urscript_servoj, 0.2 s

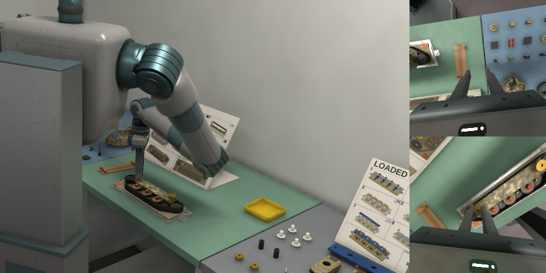R joints 37 16 -61 106 -138 108 144, 478 -27 855, 0 1 -100, -97 -26 0, 23. L joints 89 29 -115 88 -91 64 -149, 646 174 927, 0 0 -100, 48 88 0, 44. Torso joints 845. Base. Camera -1113 -695 1658, 91 24 -35, 29 -95 8
servoj([0.6471, 0.2722, -1.0712, 1.8510, -2.4126, 1.8791, 2.5122]) # right
rq_move(208) # right
servoj([1.5452, 0.4997, -2.0125, 1.5356, -1.5844, 1.1098, -2.5985]) # left
rq_move(167) # left
set_torso([0.845])
set_base([0.000, 0.000, 0.0000])

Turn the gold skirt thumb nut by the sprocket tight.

servoj([0.7201, 0.3072, -1.1703, 1.8527, -2.3440, 1.8101, 2.1654]) # right
rq_move(179) # right
set_base([0.000, 0.000, -0.0003])
